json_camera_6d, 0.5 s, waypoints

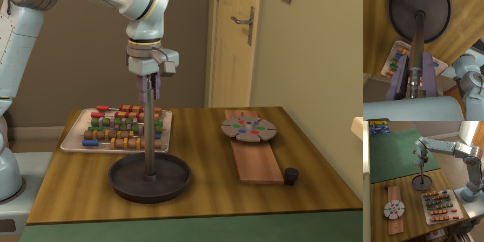R -75 -52 812, -2 91 42, -71 28 -64, 21. Base. Camera 510, 2 -91 -42
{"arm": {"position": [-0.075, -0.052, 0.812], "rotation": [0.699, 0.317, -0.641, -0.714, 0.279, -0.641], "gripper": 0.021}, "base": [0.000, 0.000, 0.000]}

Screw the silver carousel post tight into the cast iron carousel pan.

{"arm": {"position": [-0.076, -0.053, 0.814], "rotation": [0.620, 0.345, -0.704, -0.784, 0.245, -0.570], "gripper": 0.000}, "base": [0.000, 0.000, 0.000]}
